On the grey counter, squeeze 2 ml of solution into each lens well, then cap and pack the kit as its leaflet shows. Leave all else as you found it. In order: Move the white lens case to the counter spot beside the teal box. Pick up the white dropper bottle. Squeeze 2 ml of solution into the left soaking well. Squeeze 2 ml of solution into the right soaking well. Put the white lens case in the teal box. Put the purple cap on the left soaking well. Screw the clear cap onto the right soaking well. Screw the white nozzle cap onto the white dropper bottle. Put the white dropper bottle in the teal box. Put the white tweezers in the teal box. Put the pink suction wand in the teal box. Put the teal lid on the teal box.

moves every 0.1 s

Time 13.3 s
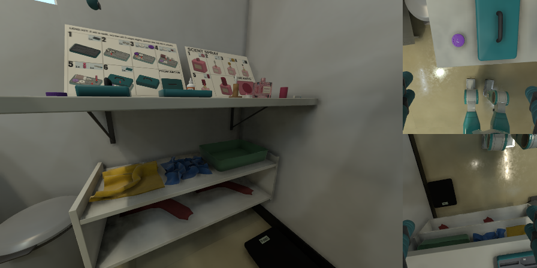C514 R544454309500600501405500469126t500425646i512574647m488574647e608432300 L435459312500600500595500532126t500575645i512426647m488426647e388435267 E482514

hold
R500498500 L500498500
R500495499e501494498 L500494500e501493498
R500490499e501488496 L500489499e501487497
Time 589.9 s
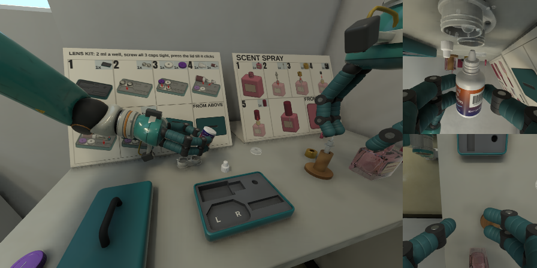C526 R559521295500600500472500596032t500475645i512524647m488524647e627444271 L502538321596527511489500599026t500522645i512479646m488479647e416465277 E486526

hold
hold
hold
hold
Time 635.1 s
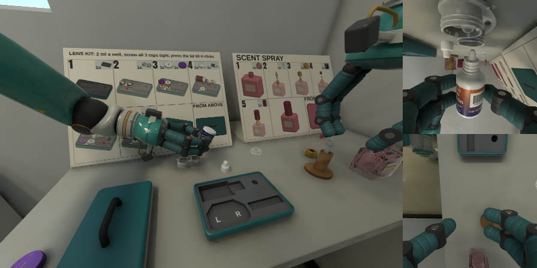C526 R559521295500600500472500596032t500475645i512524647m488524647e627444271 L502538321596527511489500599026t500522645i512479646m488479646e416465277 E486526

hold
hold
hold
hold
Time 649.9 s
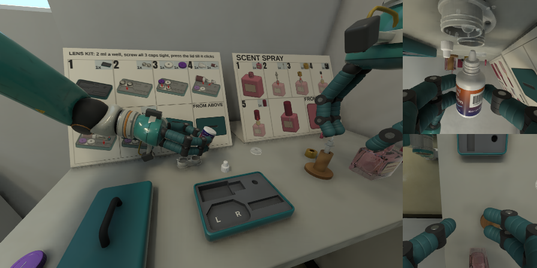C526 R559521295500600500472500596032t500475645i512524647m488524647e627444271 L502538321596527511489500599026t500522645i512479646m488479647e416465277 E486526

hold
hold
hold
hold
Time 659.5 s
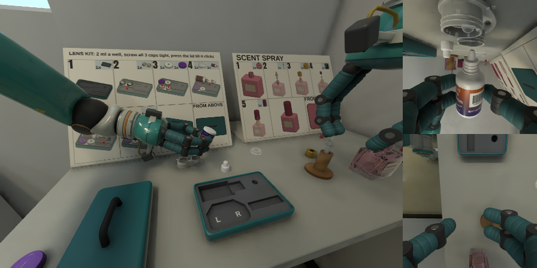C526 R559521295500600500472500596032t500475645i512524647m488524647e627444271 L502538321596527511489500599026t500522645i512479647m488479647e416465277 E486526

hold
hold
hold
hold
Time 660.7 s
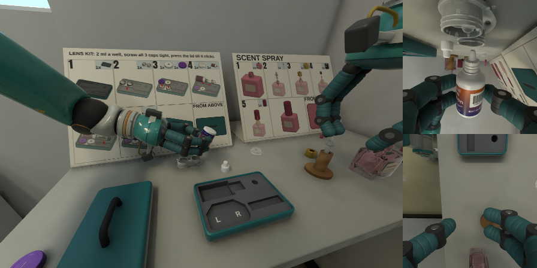C526 R559521295500600500472500596032t500475645i512524647m488524647e627444271 L502538321596527511489500599026t500522645i512479646m488479647e416465277 E486526

hold
hold
hold
hold
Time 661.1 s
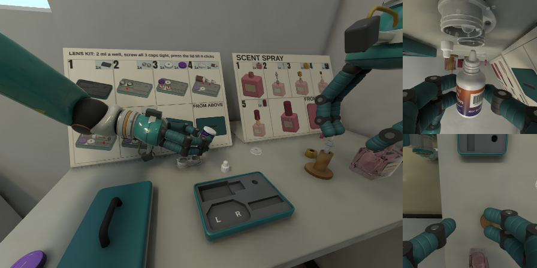C526 R559521295500600500472500596032t500475645i512524647m488524647e627444271 L502538321596527511489500599026t500522645i512479646m488479647e416465277 E486526

hold
hold
hold
hold
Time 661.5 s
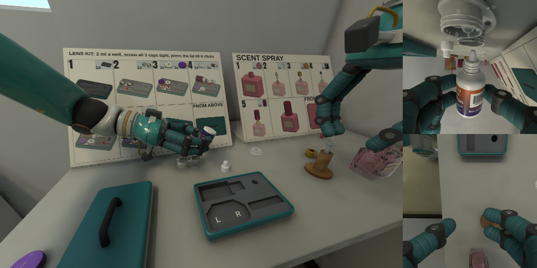C526 R559521295500600500472500596032t500475645i512524647m488524647e627444271 L502538321596527511489500599026t500522645i512479646m488479647e416465277 E486526

hold
hold
hold
hold
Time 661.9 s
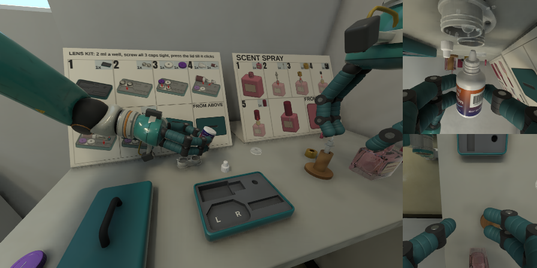C526 R559521295500600500472500596032t500475645i512524647m488524647e627444271 L502538321596527511489500599026t500522645i512479646m488479647e416465277 E486526

hold
hold
hold
hold
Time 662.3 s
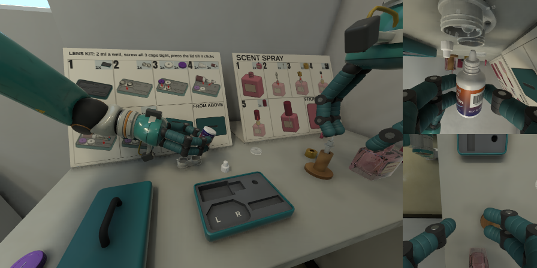C526 R559521295500600500472500596032t500475645i512524647m488524647e627444271 L502538321596527511489500599026t500522645i512479646m488479647e416465277 E486526

hold
hold
hold
hold
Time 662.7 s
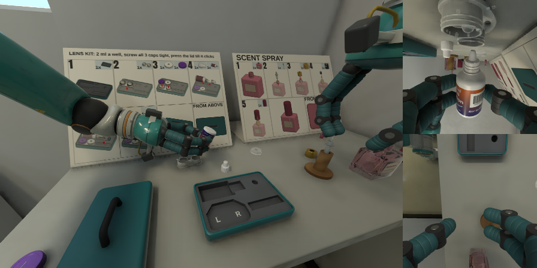C526 R559521295500600500472500596032t500475645i512524647m488524647e627444271 L502538321596527511489500599026t500522645i512479646m488479647e416465277 E486526

hold
hold
hold
hold
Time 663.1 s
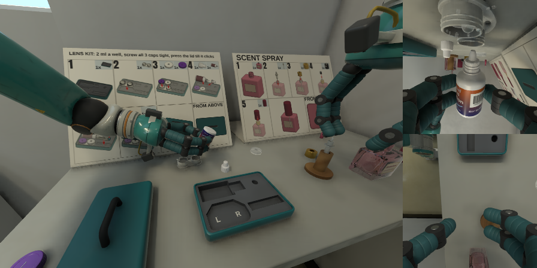C526 R559521295500600500472500596032t500475645i512524647m488524647e627444271 L502538321596527511489500599026t500522645i512479646m488479647e416465277 E486526

hold
hold
hold
hold
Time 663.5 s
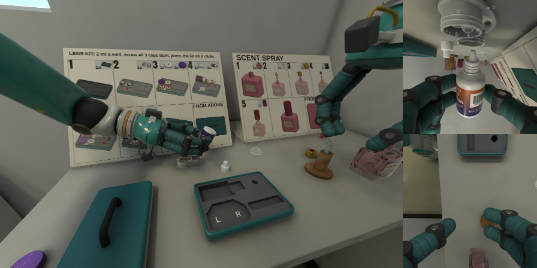C526 R559521295500600500472500596032t500475645i512524647m488524647e627444271 L502538321596527511489500599026t500522645i512479646m488479647e416465277 E486526

hold
hold
hold
hold
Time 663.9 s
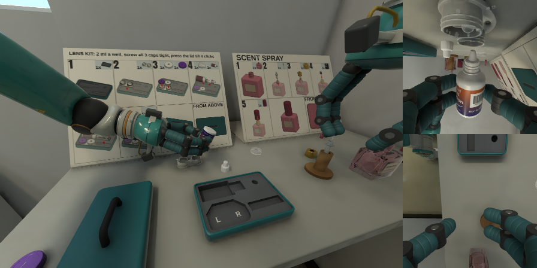C526 R559521295500600500472500596032t500475645i512524647m488524647e627444271 L502538321596527511489500599026t500522645i512479646m488479647e416465277 E486526

hold
hold
hold
hold
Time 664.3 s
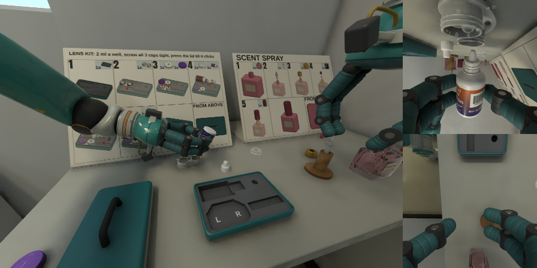C526 R559521295500600500472500596032t500475645i512524647m488524647e627444271 L502538321596527511489500599026t500522645i512479646m488479647e416465277 E486526

hold
Lt500488496i500509497m500510496
hold
hold
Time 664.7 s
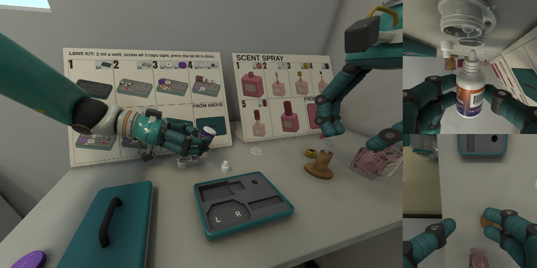C526 R559521295500600500472500596032t500475645i512524647m488524647e627444271 L502538321596527511489500599026t500522645i512479646m488479646e416465277 E486526

hold
hold
hold
hold
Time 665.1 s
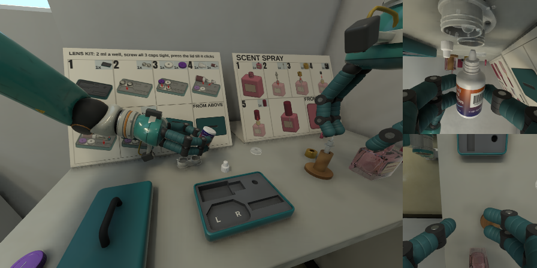C526 R559521295500600500472500596032t500475645i512524647m488524647e627444271 L502538321596527511489500599026t500522645i512479646m488479646e416465277 E486526

hold
hold
hold
hold
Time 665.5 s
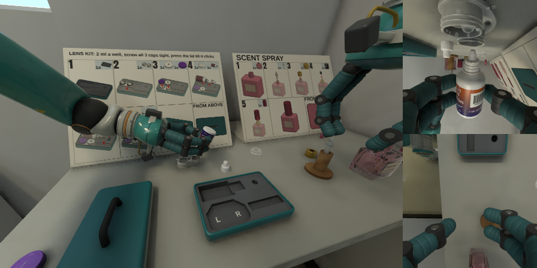C526 R559521295500600500472500596032t500475645i512524647m488524647e627444271 L502538321596527511489500599026t500522645i512479646m488479646e416465277 E486526

hold
hold
hold
hold
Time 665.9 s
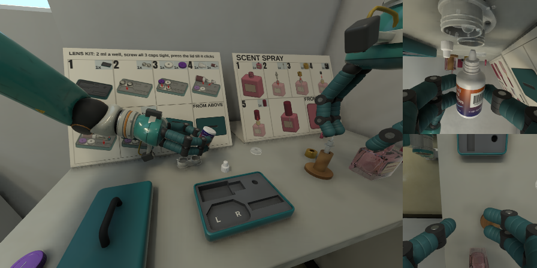C526 R559521295500600500472500596032t500475645i512524647m488524647e627444271 L502538321596527511489500599026t500522645i512479646m488479646e416465277 E486526

hold
hold
hold
hold
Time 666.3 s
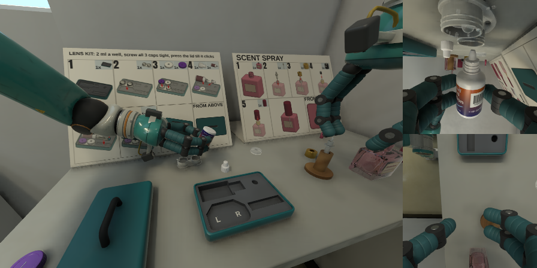C526 R559521295500600500472500596032t500475645i512524647m488524647e627444271 L502538321596527511489500599026t500522645i512479646m488479646e416465277 E486526

hold
hold
hold
hold
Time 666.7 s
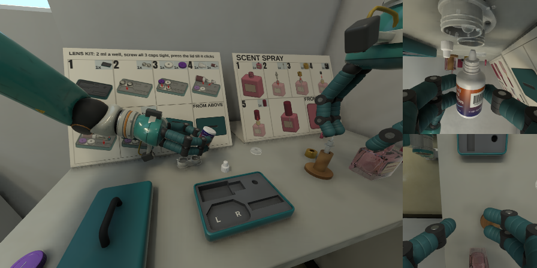C526 R559521295500600500472500596032t500475645i512524647m488524647e627444271 L502538321596527511489500599026t500522645i512479646m488479646e416465277 E486526

hold
hold
hold
hold
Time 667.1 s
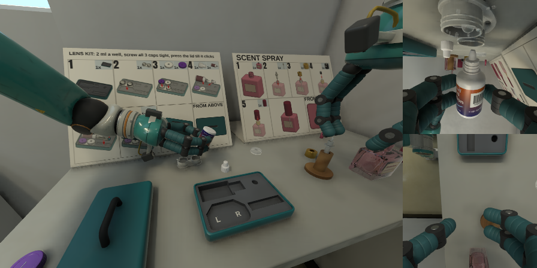C526 R559521295500600500472500596032t500475645i512524647m488524647e627444271 L502538321596527511489500599026t500522645i512479646m488479646e416465277 E486526

hold
hold
hold
hold
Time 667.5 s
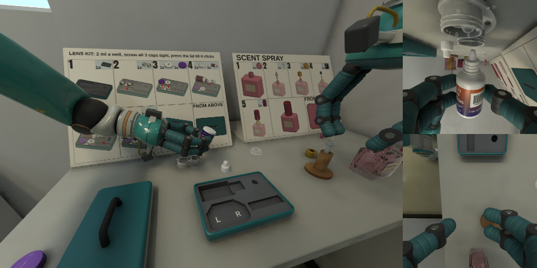C526 R559521295500600500472500596032t500475645i512524647m488524647e627444271 L502538321596527511489500599026t500522645i512479646m488479646e416465277 E486526

hold
hold
hold
hold
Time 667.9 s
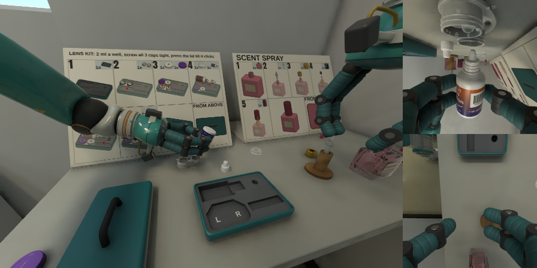C526 R559521295500600500472500596032t500475645i512524647m488524647e627444271 L502538321596527511489500599026t500522645i512479646m488479646e416465277 E486526

hold
hold
hold
hold
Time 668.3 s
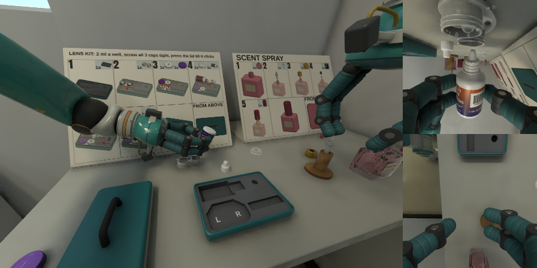C526 R559521295500600500472500596032t500475645i512524647m488524647e627444271 L502538321596527511489500599026t500522645i512479646m488479646e416465277 E486526

hold
hold
hold
hold
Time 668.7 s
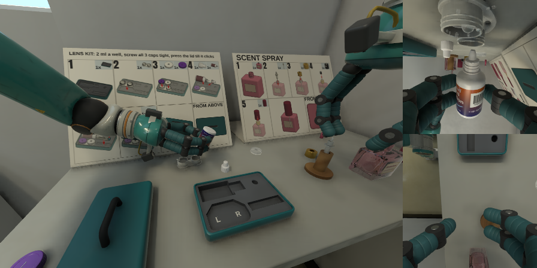C526 R559521295500600500472500596032t500475645i512524647m488524647e627444271 L502538321596527511489500599026t500522645i512479646m488479646e416465277 E486526

hold
hold
hold
hold
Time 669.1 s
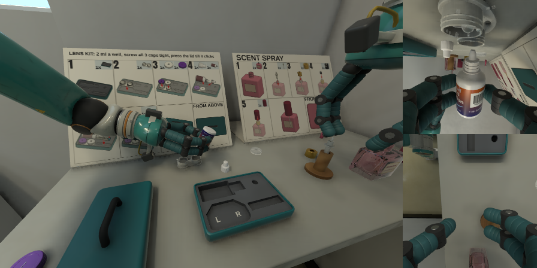C526 R559521295500600500472500596032t500475645i512524647m488524647e627444271 L502538321596527511489500599026t500522645i512479646m488479646e416465277 E486526

hold
hold
Lt500487496m500509498
hold
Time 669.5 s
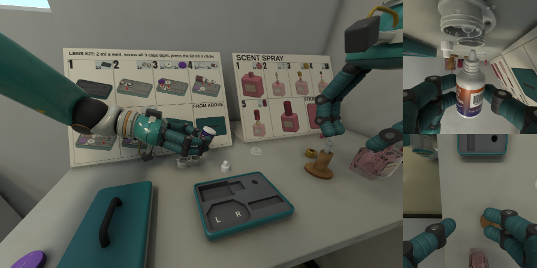C526 R559521295500600500472500596032t500475645i512524647m488524647e627444271 L502538321596527511489500599026t500522645i512479646m488479646e416465277 E486526

hold
hold
hold
hold
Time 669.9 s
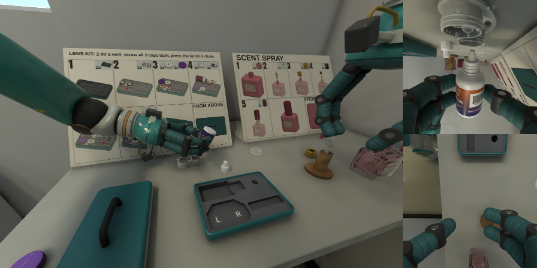C526 R559521295500600500472500596032t500475645i512524647m488524647e627444271 L502538321596527511489500599026t500522645i512479646m488479647e416465277 E486526

hold
hold
hold
hold
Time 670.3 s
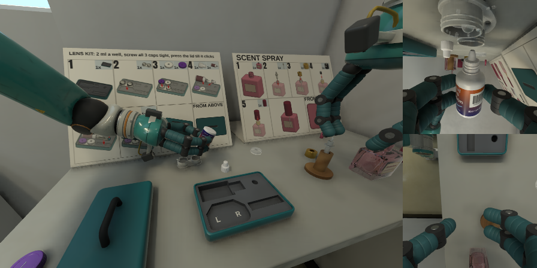C526 R559521295500600500472500596032t500475645i512524647m488524647e627444271 L502538321596527511489500599026t500522645i512479646m488479647e416465277 E486526

hold
hold
hold
hold
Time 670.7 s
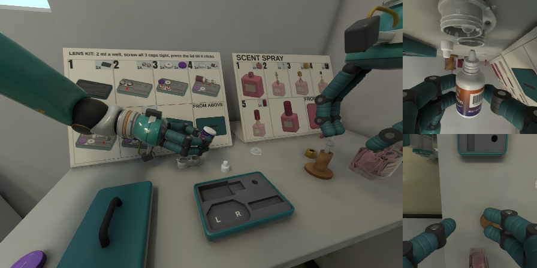C526 R559521295500600500472500596032t500475645i512524647m488524647e627444271 L502538321596527511489500599026t500522645i512479646m488479647e416465277 E486526

hold
hold
hold
hold
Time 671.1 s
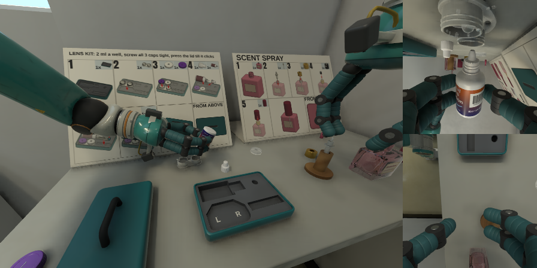C526 R559521295500600500472500596032t500475645i512524647m488524647e627444271 L502538321596527511489500599026t500522645i512479646m488479647e416465277 E486526

hold
hold
hold
hold
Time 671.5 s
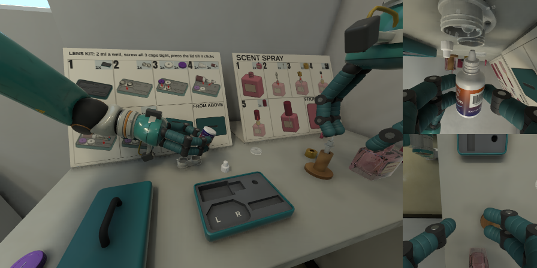C526 R559521295500600500472500596032t500475645i512524647m488524647e627444271 L502538321596527511489500599026t500522645i512479646m488479647e416465277 E486526

hold
hold
hold
hold
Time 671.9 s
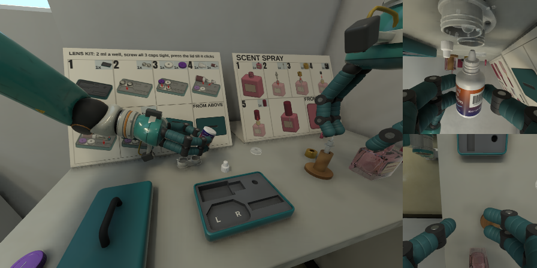C526 R559521295500600500472500596032t500475645i512524647m488524647e627444271 L502538321596527511489500599026t500522645i512479646m488479647e416465277 E486526

hold
hold
hold
hold
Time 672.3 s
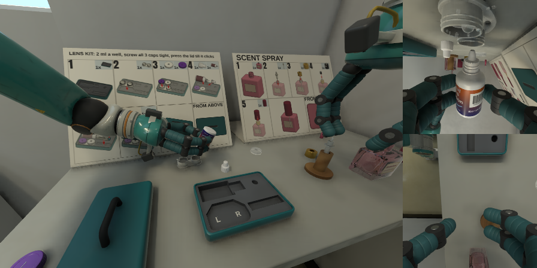C526 R559521295500600500472500596032t500475645i512524647m488524647e627444271 L502538321596527511489500599026t500522645i512479646m488479647e416465277 E486526

hold
hold
hold
hold
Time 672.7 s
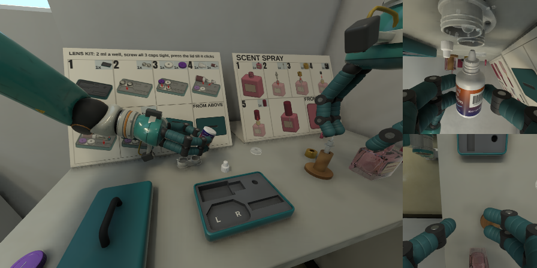C526 R559521295500600500472500596032t500475645i512524647m488524647e627444271 L502538321596527511489500599026t500522645i512479646m488479647e416465277 E486526

hold
hold
hold
hold
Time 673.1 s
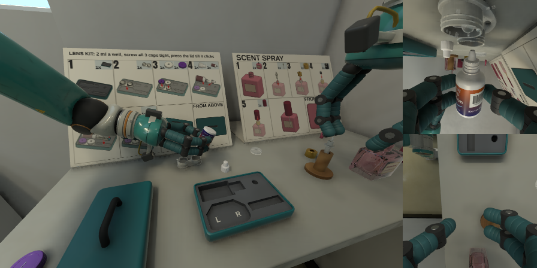C526 R559521295500600500472500596032t500475645i512524647m488524647e627444271 L502538321596527511489500599026t500522645i512479646m488479647e416465277 E486526

hold
hold
hold
hold
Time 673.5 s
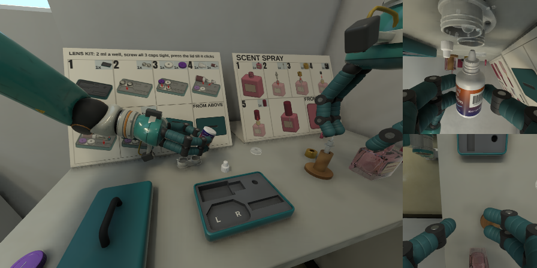C526 R559521295500600500472500596032t500475645i512524647m488524647e627444271 L502538321596527511489500599026t500522645i512479646m488479647e416465277 E486526

hold
hold
hold
hold
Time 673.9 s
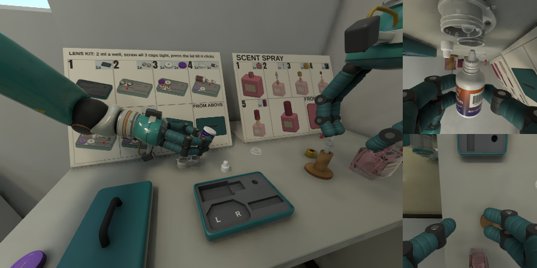C526 R559521295500600500472500596032t500475645i512524647m488524647e627444271 L502538321596527511489500599026t500522645i512479646m488479647e416465277 E486526

hold
hold
hold
hold
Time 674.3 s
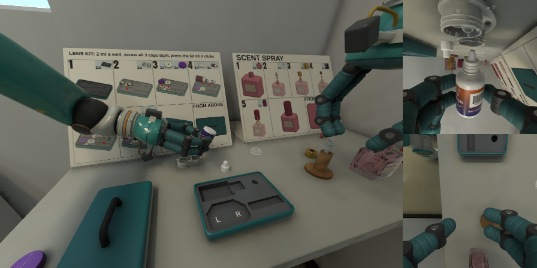C526 R559521295500600500472500596032t500475645i512524647m488524647e627444271 L502538321596527511489500599026t500522645i512479646m488479647e416465277 E486526

hold
hold
hold
hold
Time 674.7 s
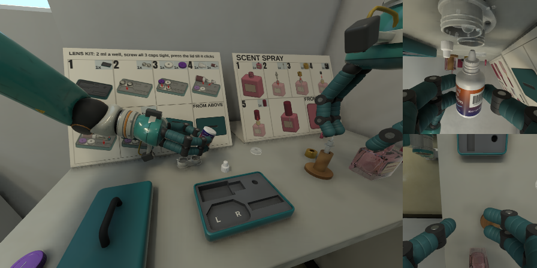C526 R559521295500600500472500596032t500475645i512524647m488524647e627444271 L502538321596527511489500599026t500522645i512479646m488479647e416465277 E486526

hold
hold
hold
hold
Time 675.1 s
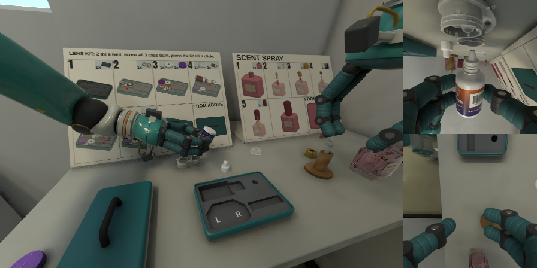C526 R559521295500600500472500596032t500475645i512524647m488524647e627444271 L502538321596527511489500599026t500522645i512479646m488479647e416465277 E486526

hold
hold
hold
hold
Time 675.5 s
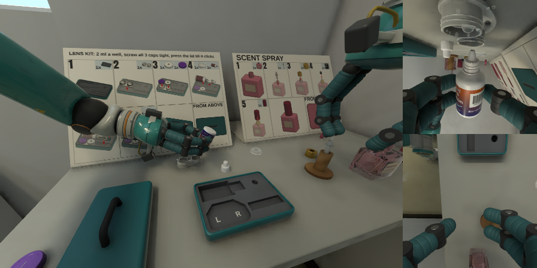C526 R559521295500600500472500596032t500475645i512524647m488524647e627444271 L502538321596527511489500599026t500522645i512479646m488479647e416465277 E486526

hold
hold
hold
hold
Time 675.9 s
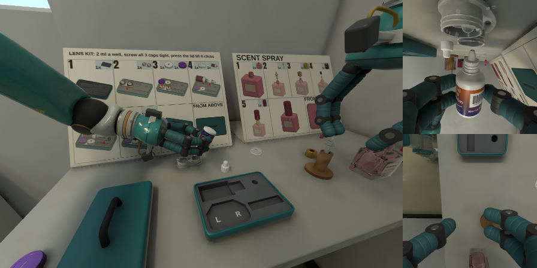C526 R559521295500600500472500596032t500475645i512524647m488524647e627444271 L502538321596527511489500599026t500522645i512479646m488479647e416465277 E486526

hold
hold
hold
hold
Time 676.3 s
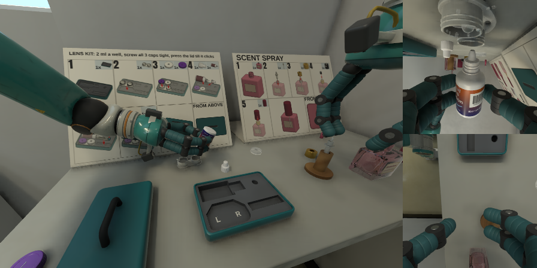C526 R559521295500600500472500596032t500475645i512524647m488524647e627444271 L502538321596527511489500599026t500522645i512479646m488479647e416465277 E486526

hold
Lt500488496m500511497
hold
hold
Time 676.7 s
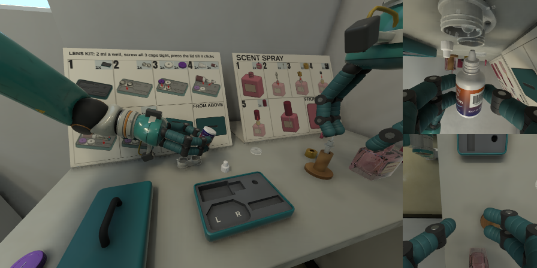C526 R559521295500600500472500596032t500475645i512524647m488524647e627444271 L502538321596527511489500599026t500522645i512479646m488479647e416465277 E486526

hold
hold
hold
hold
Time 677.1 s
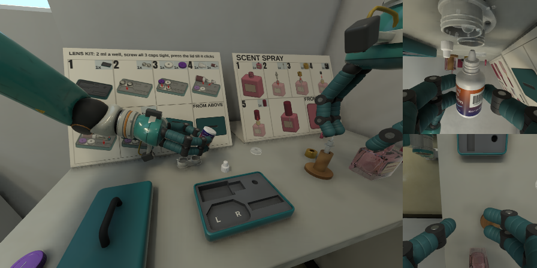C526 R559521295500600500472500596032t500475645i512524647m488524647e627444271 L502538321596527511489500599026t500522645i512479646m488479647e416465277 E486526

hold
hold
hold
hold
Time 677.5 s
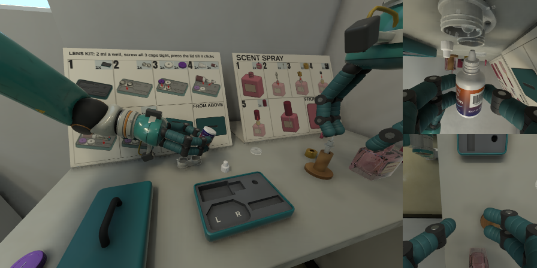C526 R559521295500600500472500596032t500475645i512524647m488524647e627444271 L502538321596527511489500599026t500522645i512479646m488479647e416465277 E486526

hold
hold
hold
hold
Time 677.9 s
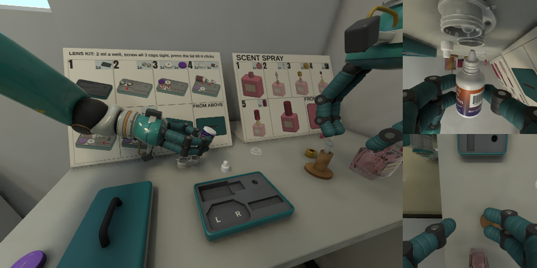C526 R559521295500600500472500596032t500475645i512524647m488524647e627444271 L502538321596527511489500599026t500522645i512479646m488479647e416465277 E486526

hold
hold
hold
hold
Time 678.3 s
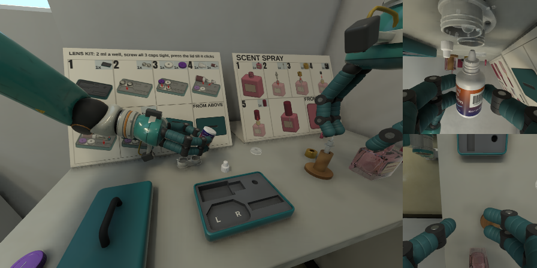C526 R559521295500600500472500596032t500475645i512524647m488524647e627444271 L502538321596527511489500599026t500522645i512479646m488479647e416465277 E486526

hold
hold
hold
hold
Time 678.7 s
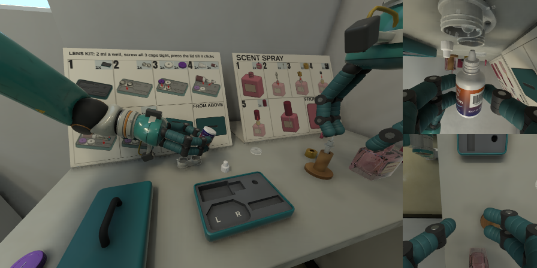C526 R559521295500600500472500596032t500475645i512524647m488524647e627444271 L502538321596527511489500599026t500522645i512479646m488479647e416465277 E486526

hold
hold
hold
hold
